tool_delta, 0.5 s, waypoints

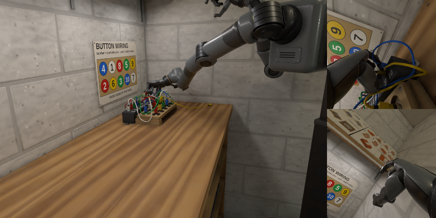R 254 -177 1299, -75 57 33, -53 -82 22, 43, tips 17 6 119, 27 87 120, 6 44 75, -13 40 67. L -97 300 1330, -45 79 -41, 88 30 -37, 0, tips 11 -37 107, 25 -56 111, 6 -45 63, -14 -43 56. Base. Camera 1226, -1 27 96, 100 2 0

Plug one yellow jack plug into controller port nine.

R498501503500500500501t500500500i500500499m500500500r500500500 L508506507499501501501t508487494i499516490m500500500r500500500 B500500500
